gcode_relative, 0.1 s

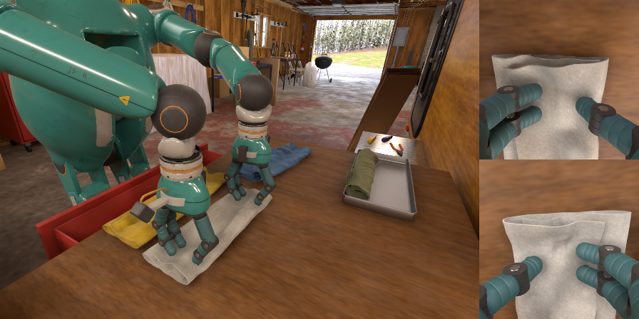R 567 -234 818, -1 -1 -100, -100 1 1, 30, tips 0 -24 145, 12 23 146, -12 23 146. L 569 -27 818, 0 0 -100, 100 -1 0, 30, tips 0 24 145, 12 -23 146, -12 -23 146. Base. Camera 810 -473 1138, -47 78 -41, 85 53 3

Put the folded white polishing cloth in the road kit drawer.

T1 G91 G1 X0.0 Y0.0 Z0.0 A0.0 B0.0 C0.0 S24.5
T1 M100 (thumb) 0.0 3.9 -0.7
T1 M100 (index) 0.0 -4.0 -0.5
T1 M100 (middle) 0.0 -4.2 -0.1
T2 G91 G1 X0.5 Y-0.3 Z-1.0 A0.0 B0.0 C0.0 S25.8
T2 M100 (thumb) 0.0 -3.3 0.9
T2 M100 (index) 0.0 3.1 -0.1
T2 M100 (middle) 0.0 3.1 0.3
